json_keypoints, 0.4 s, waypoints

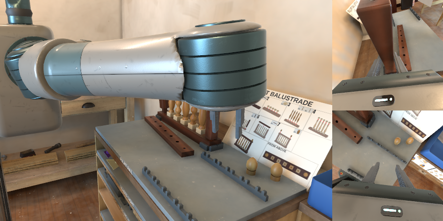R 543 -351 219, 23 11 -97, 43 -90 0, 60. L 703 327 191, 5 -82 -57, -100 0 -8, 40. Base. Camera 33 -869 497, 48 82 -30, 87 -50 3
{"right": {"points": [515.3, -364.6, 334.6, 526.3, -314.9, 218.7, 560.6, -387.8, 218.7]}, "left": {"points": [697.3, 424.7, 260.0, 673.6, 326.4, 188.8, 733.1, 326.6, 193.7]}, "base": [0.0, 0.0, 0.000]}

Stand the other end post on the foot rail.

{"right": {"points": [515.8, -365.6, 334.0, 526.7, -315.7, 218.2, 561.0, -388.5, 218.1]}, "left": {"points": [715.0, 406.0, 263.0, 693.1, 313.9, 185.8, 738.8, 314.2, 186.0]}}
